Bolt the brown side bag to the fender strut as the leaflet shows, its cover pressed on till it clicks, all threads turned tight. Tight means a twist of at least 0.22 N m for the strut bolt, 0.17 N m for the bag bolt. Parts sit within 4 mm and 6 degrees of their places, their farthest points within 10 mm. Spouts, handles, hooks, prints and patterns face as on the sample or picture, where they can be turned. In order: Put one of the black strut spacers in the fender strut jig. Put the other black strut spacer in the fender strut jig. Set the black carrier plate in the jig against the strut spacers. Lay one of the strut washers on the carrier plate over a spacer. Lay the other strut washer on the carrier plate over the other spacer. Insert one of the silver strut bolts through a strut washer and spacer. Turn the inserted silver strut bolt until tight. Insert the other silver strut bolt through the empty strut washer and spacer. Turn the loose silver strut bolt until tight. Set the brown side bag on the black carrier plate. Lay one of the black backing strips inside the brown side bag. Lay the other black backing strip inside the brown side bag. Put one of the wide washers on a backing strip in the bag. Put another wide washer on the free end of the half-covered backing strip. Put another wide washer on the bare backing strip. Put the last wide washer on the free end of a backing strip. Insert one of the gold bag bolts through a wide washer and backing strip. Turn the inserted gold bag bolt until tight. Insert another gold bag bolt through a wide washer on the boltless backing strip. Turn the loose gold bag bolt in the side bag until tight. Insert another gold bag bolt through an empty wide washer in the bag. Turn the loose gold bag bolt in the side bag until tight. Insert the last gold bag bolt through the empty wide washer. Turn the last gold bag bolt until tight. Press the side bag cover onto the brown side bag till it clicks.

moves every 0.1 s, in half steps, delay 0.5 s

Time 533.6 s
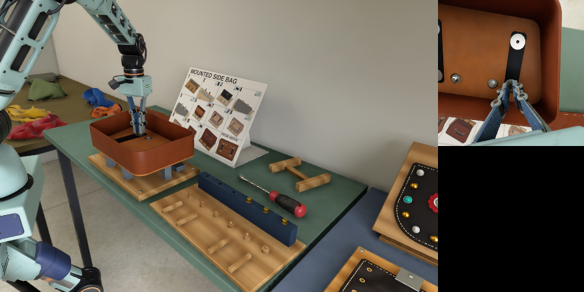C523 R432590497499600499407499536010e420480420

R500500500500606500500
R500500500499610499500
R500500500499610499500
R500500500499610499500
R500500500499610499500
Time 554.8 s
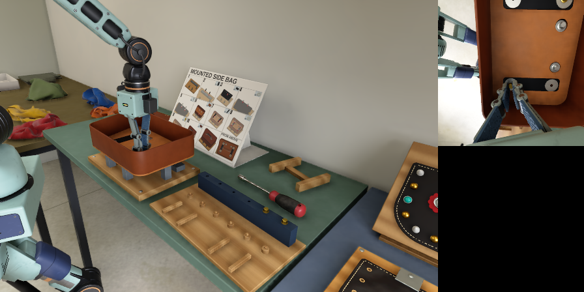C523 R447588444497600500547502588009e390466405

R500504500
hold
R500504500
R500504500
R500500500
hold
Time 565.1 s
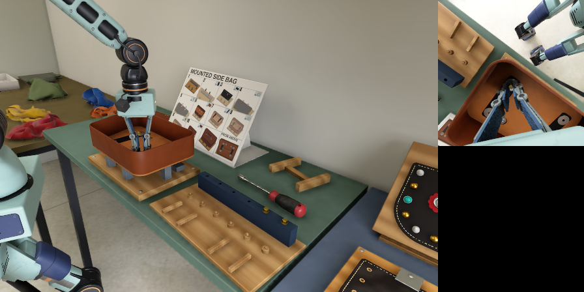C523 R447589444500600500401500489010e388466407

R500500500500430500500
R500500500500400500500
R500500500500390500500
R500500500500390500500
R500500500500388500500
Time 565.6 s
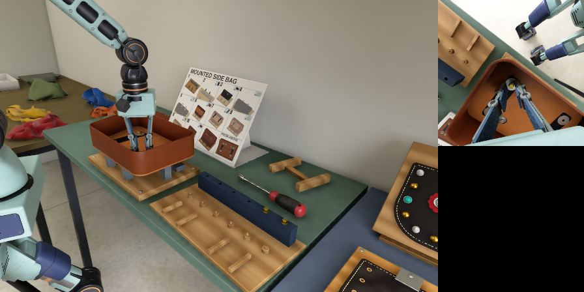C523 R447589444500600501401500486020e388466407

R500500500500388500500
R500500500500388500500
R500500500500388500500
R500500500500388500500
R500500500499390499500
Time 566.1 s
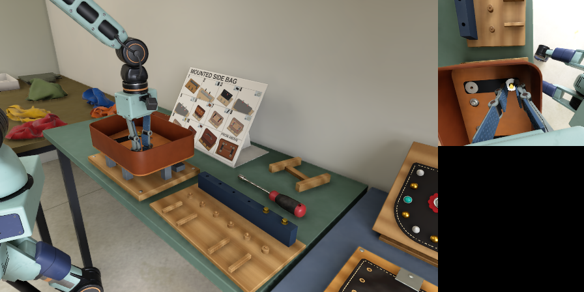C523 R447589445500600501453501412020e388466407

R500500500499388499500
R500500500500388500500
R500500500500388500500
R500500500500390500500
R500500500500390500500
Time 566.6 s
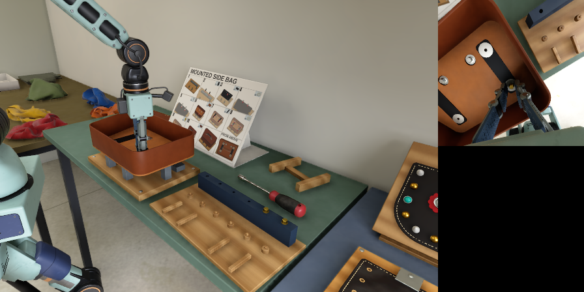C523 R447589445499600501544501410020e389466407

R500500500500390500500
R500500500500388500500
R500500500500390500500
R500500500500390500500
R500500500500414500500
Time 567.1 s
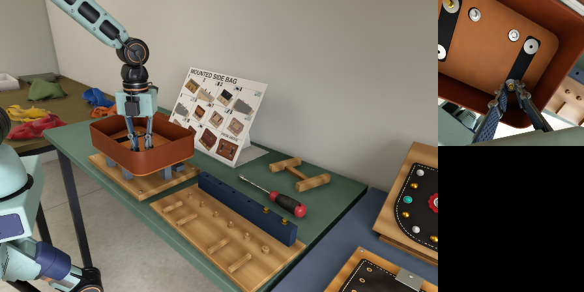C523 R447589445499600500600501504020e389466406

R500500500500460500500
hold
hold
R500500500500500500488
hold
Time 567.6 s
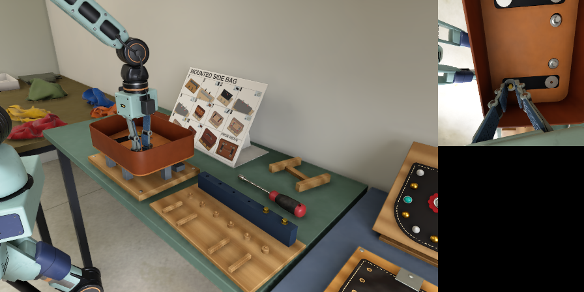C523 R447589444500600500549500587020e389466406

hold
hold
R501500501500508500500
R501500501500546500497
R501500501499588499500
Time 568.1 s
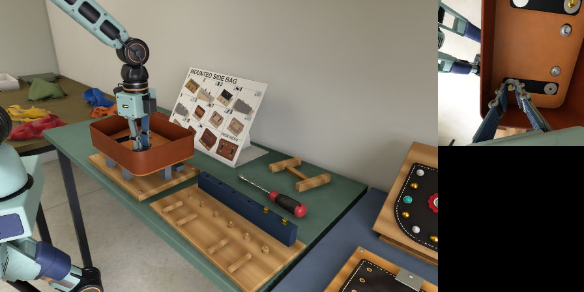C523 R447589445499600500540500592014e389466406

R501500501499608499500
R501500501500614500500
R501500501501614499500
R501500501501612499500
R501500501500612500500
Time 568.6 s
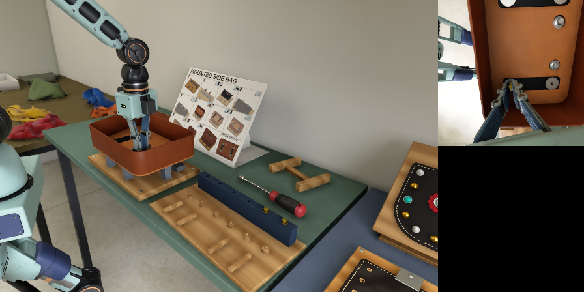C523 R447589444499600500560501580010e389466406

R501500501500612500500
R501500501500610500500
R501500501500612500500
R501500501500612500500
R500500500499612499500
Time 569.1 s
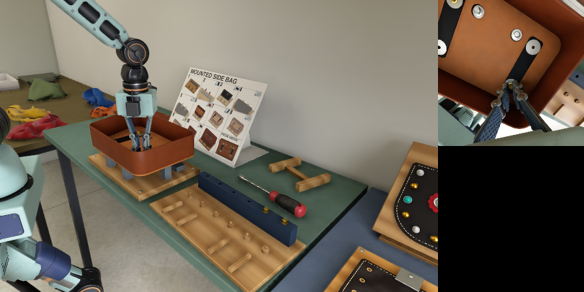C523 R447589444499600500599501488010e389466406

R500500500499612499500
R500500500500612500500
R501500501501612499500
R501500501500610500500
R501500501500612500500
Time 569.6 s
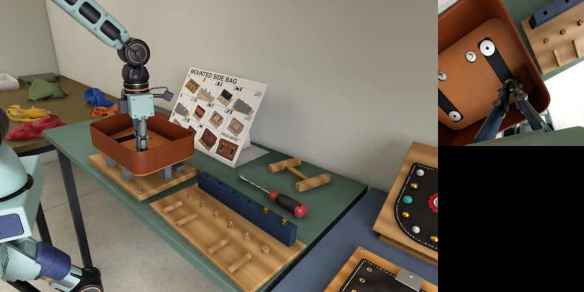C523 R447589444499600500550501413010e389466407

R501500501499612499500
R500500503500612497500
R501500501501604499500
R501500501500566500500
R501500501500522500500
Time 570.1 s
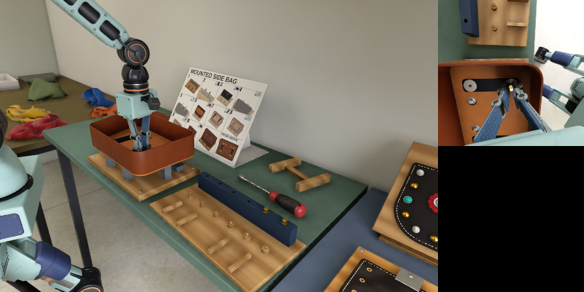C523 R447589444499600500441499420010e389466407

hold
hold
R501500501500498500510
hold
hold
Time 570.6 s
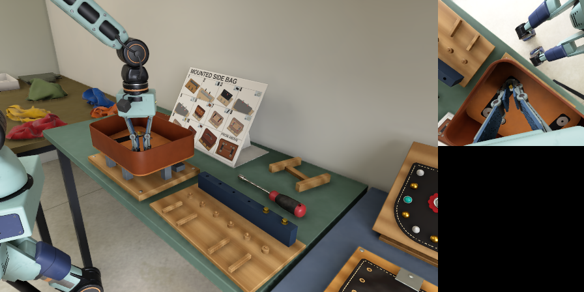C523 R447589444499600500401499488010e388466408

hold
R499500499500476500500
R500500500501432499500
R500500500501400499500
R499500501500388500500
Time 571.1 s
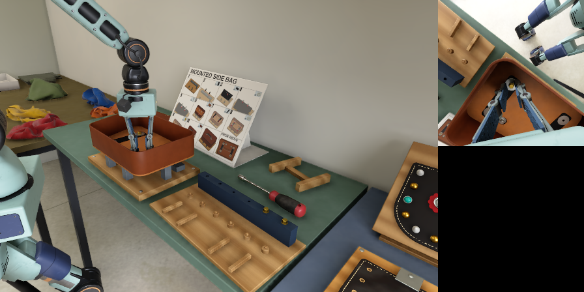C523 R447589445499600500401499488020e388466408

R499500499499388501500
R500500500501388501500
R500500500501390501500
R500500500500390500500
R500500500500390500500
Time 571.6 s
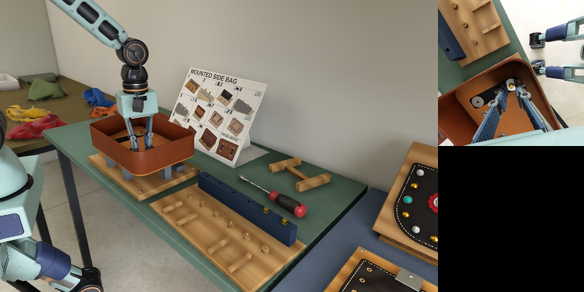C523 R447589444500600501421500439020e388466407

R500500500500390500500
R500500500500388500500
R500500500500388500500
R500500500501388501500
R500500500501388501500
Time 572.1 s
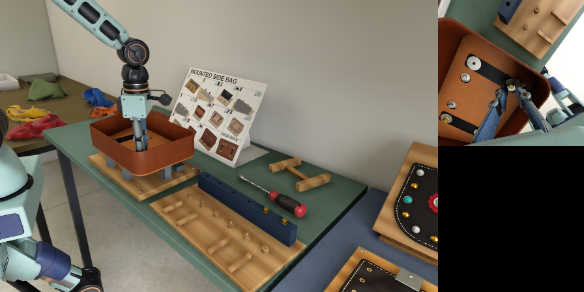C523 R447589444499600501504501400020e389466407

R500502500500390500500
R500500500500388500500
R500500500500388500500
R500500500500390500500e506500491
R500500500500388500500
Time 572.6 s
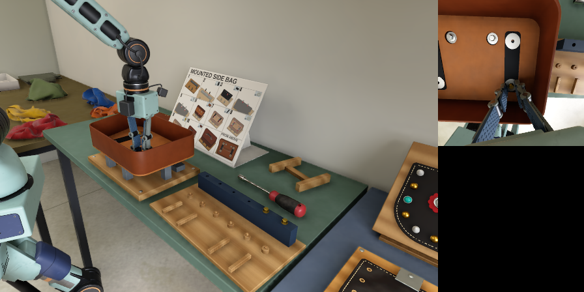C523 R447589444498600500593502462020e389466407

R501500499501390501500
R500500500501414501500
R500500500500460500500
hold
hold
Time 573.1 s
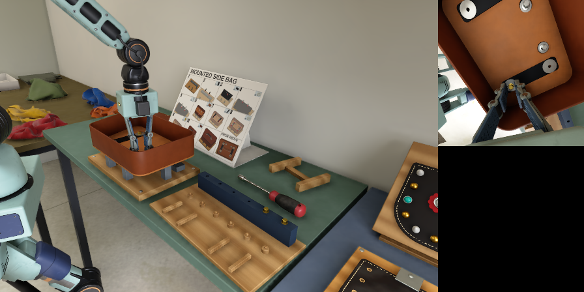C523 R447589444499600499579501562020e390466406

R500500500500500500500
hold
hold
R500500500500500500488
hold
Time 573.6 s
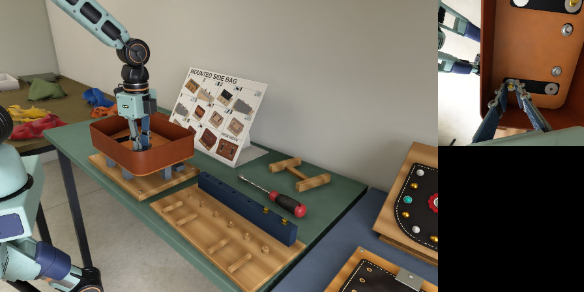C523 R447589444499600499540501592020e390466405

hold
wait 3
R501500501501508499500
R501500501503524497500
R501500501503550497500
R501500501501582499500
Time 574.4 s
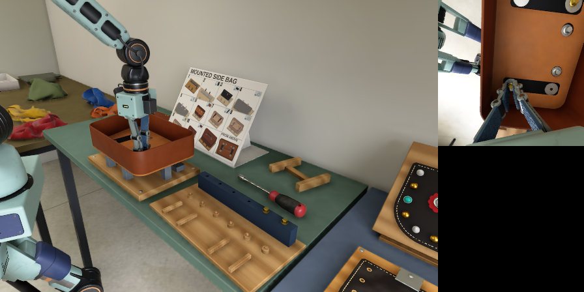C523 R447589444499600499540501592010e390466405

R501500501500604500500
R501500501500610500500
R501500501501612499500
R501500501501612499500
R501500501500612500500
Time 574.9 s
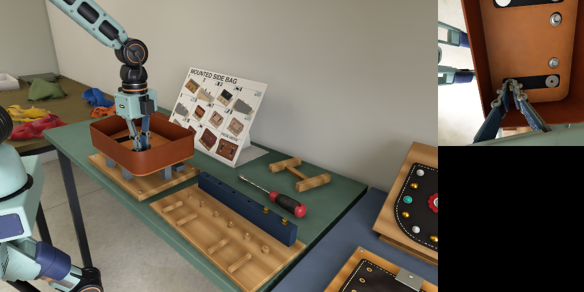C523 R447589444500600500557500582010e389466405

R501500501500612500500
R501500501501612499500
R501500501501612499500
R501502501500612500500
R501502501500610500500
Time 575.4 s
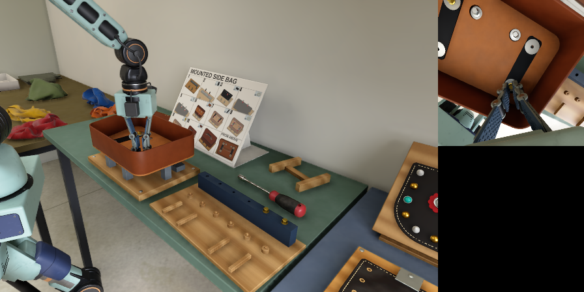C523 R447589444500600500599500486010e389466406

R500502500501610499500
R500502500501610499500
R501502501500612500500
R501502501500610500500
R501502501500612500500
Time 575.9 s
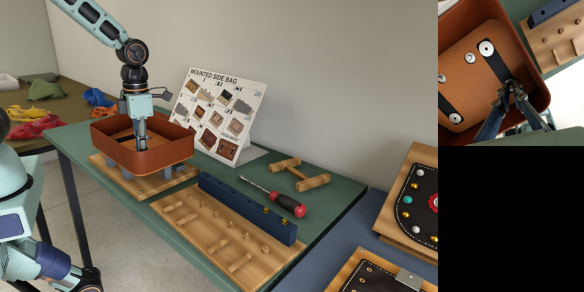C523 R447589444500600499547499412010e389466406

R501502501501610499500
R501502501501608499500
R501502501500608500500
R501502501500610500500
R501502501500610500500
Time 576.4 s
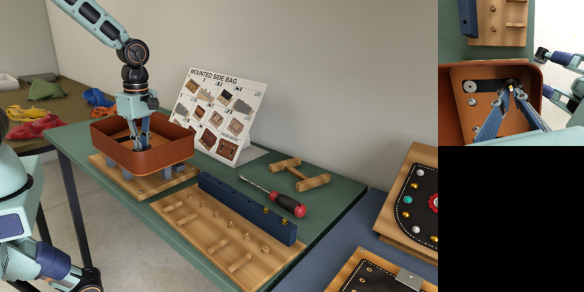C523 R447590444499600499448499415010e389466407

R501502501501586499500
R501502501500542500500
hold
hold
R500500500500500500500
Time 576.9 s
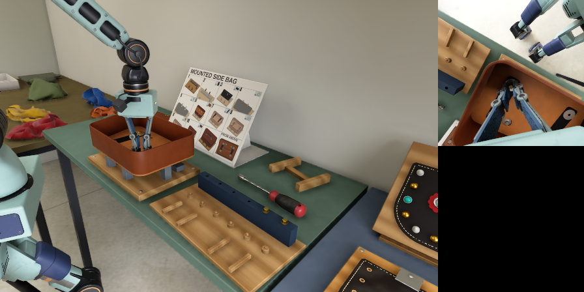C523 R447590444499600500401499512010e389466408

hold
hold
hold
R500500500500500500510
hold
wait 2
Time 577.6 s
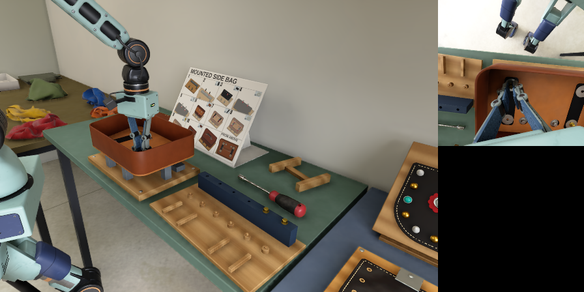C523 R447590444499600500409499541010e389466408

R500500500500496500500
R500500500501462499500
R501502501501420499500
R499500501501398499500
R500500500500394500500
R500500500501392501500
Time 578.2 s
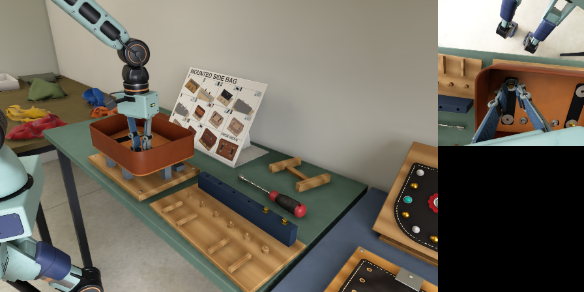C523 R447590444499600500409499541020e389466408

R500500500501394501500
R500500500501394501500
R500500500500394500500
R500500500501396499500
R500500500503394500500
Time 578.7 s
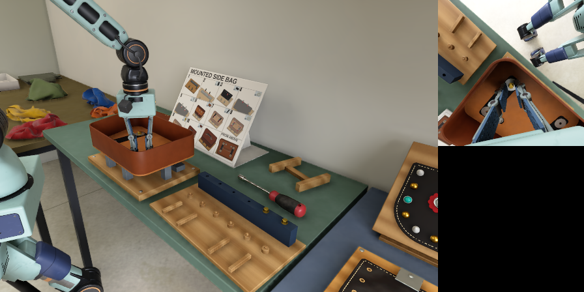C523 R447590444500600500404500472020e388466407

R500500500501394501500
R500500500500394500500
R500500500500394500500
R500500500501392501500
R500502500501392501500
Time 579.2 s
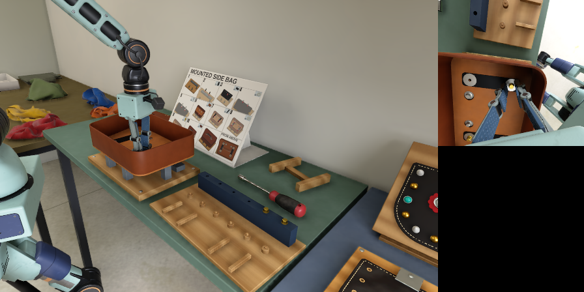C523 R447590444499600501472500404020e389466407

R500500500501392499500
R500500500501394499500
R500500500501394501500
R501500499501394501500
R500500500500392500500
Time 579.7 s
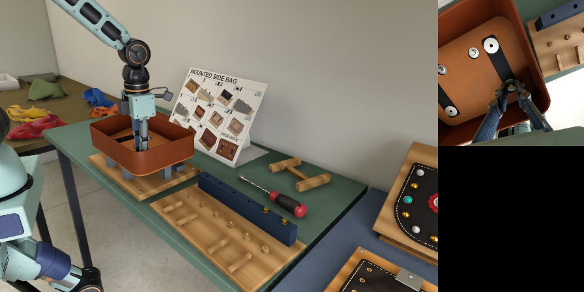C523 R447590444498600500566502425020e390466407

R500500500500392500500
R500500500501394501500
R500500500503394500500
R500500500503392500500
R500500500501394499500
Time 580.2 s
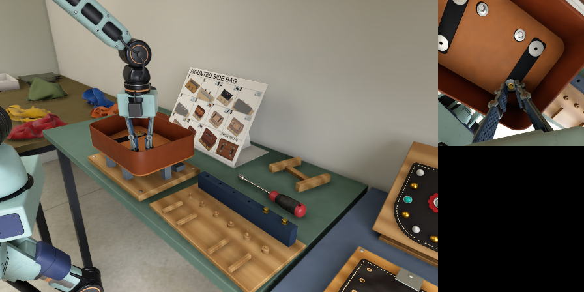C523 R447590444498600500599502515020e391466406

R500500500500396500500
R500500500500430500500
hold
R500500500500494500500
hold
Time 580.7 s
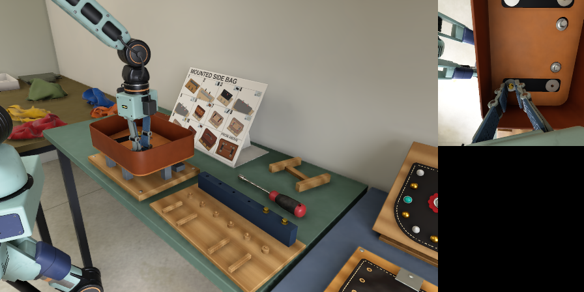C523 R447590444498600500540501592020e391466405

hold
R500500500500502500488
hold
hold
hold
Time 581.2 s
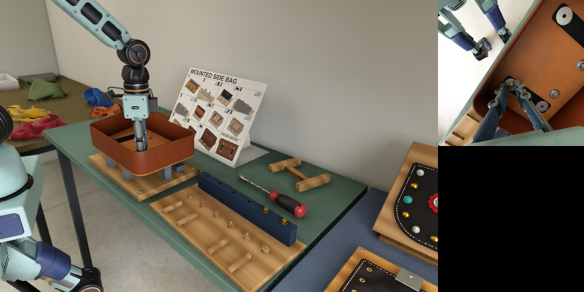C523 R447590444499600499488501599020e391466405

hold
R500500500501512499500
R500500500503530497497
R500500500501558499500
R501500501500586500500
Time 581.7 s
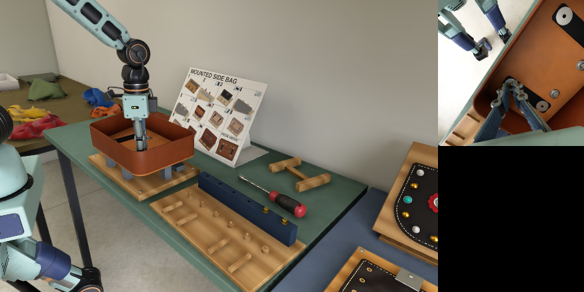C523 R447590444499600499489501599010e391466405

R500500503500600500500
R500500503501604499500
R501500501501606499500
R501500501500604500500
R501500501500604500500
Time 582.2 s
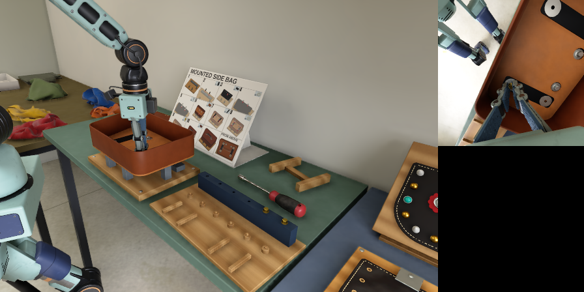C523 R447590444500600500512500599010e390466405

R501500501501604499500
R501500501501602499500
R501500501500604500500
R501500501500606500500
R501500501501604499500
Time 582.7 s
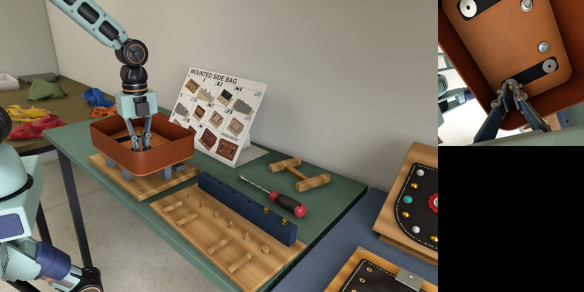C523 R447590444500600500589500546010e389466406

R501500501501602499500
R501500501500604500500
R501500501500604500500
R501500501501606499500
R501500501501604499500
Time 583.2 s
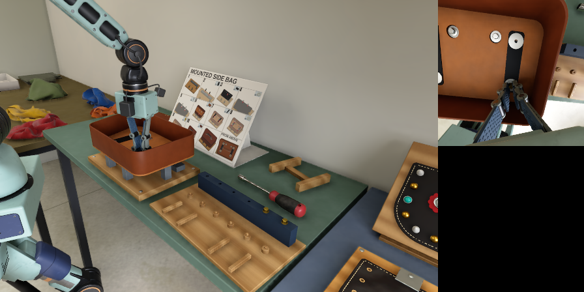C523 R447590444500600499588500452010e389466406

R501500501500604500500
R501500501500602500500
R501500501501604499500
R501500501501604499500
R501500501500604500500
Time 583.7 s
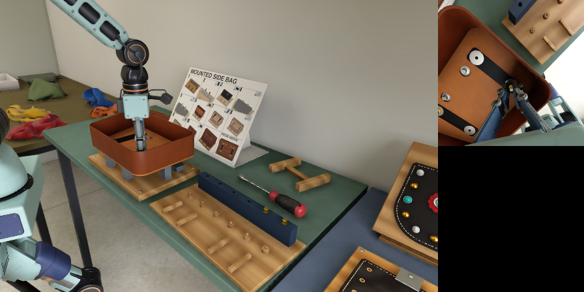C523 R447590444500600499509500400010e389466407

R501500501500604500500
R501500501500604500500
R500500500501602499500
R500500500501602499500
R501500501500570500500
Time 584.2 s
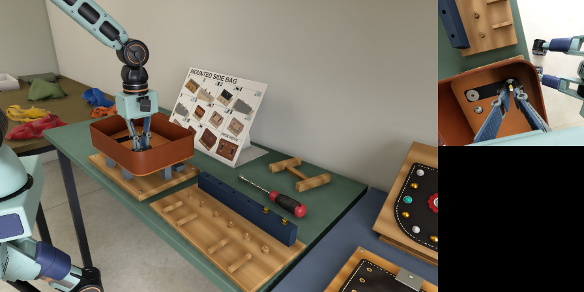C523 R447590444499600500422500437010e389466407

R501500501500528500500
hold
hold
R500500500500498500510
hold
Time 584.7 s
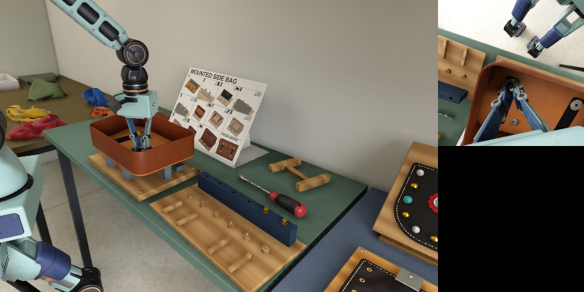C523 R447590444500600501402499520010e388466408

hold
R500500500
R500500500500484500500
R500500500500442500500
R500500500500408500500
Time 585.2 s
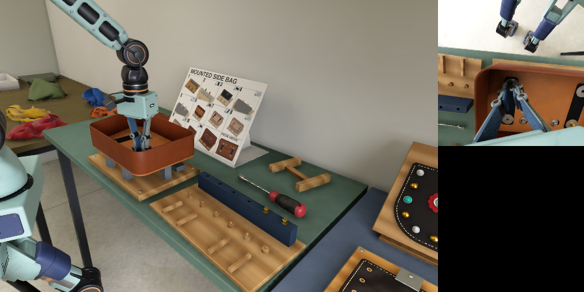C523 R447590444499600501409499541010e388466408

R500500500500394500500
R500500500500392500500
R500500500500392500500
R500500500500394500500
R500500500500394500500
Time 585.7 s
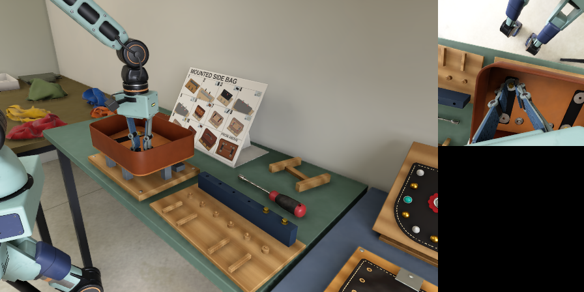C523 R447590444500600501405499531020e388466408

R500500500500394500500
R500500500500394500500
R500500500500392500500
R500500500500394500500
R500500500500394500500
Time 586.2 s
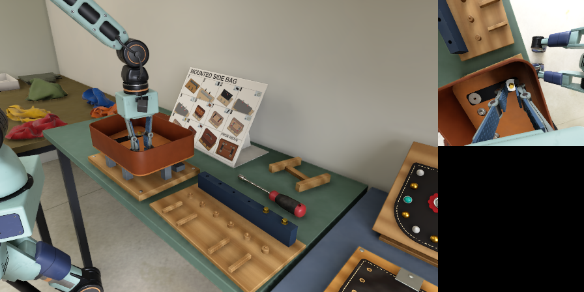C523 R447590444499600500429500430020e389466407

R500500500500392500500
R499500499500392500500
R500500500500394500500
R500500500500394500500
R500500500500394500500
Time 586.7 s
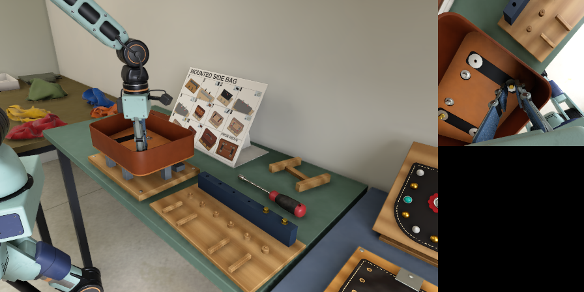C523 R447590445500600500521500402020e389466407

R500500500500392500500
R500500500500394500500
R500500500500392500500
R500500500500394500500
R500500500500392500500
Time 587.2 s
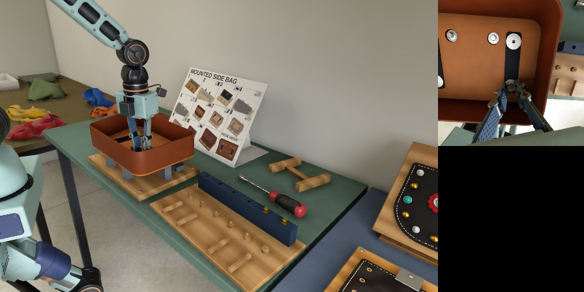C523 R447590444500600500590500456020e389466406

R500500500500396500500
R500500500500394500500
R500500500500394500500
R500500500500408500500
R500500500500450500500
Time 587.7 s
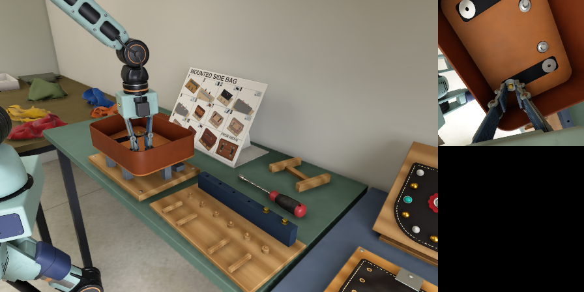C523 R447590444499600500579500562020e389466406

hold
hold
R500500500500500500488
hold
hold
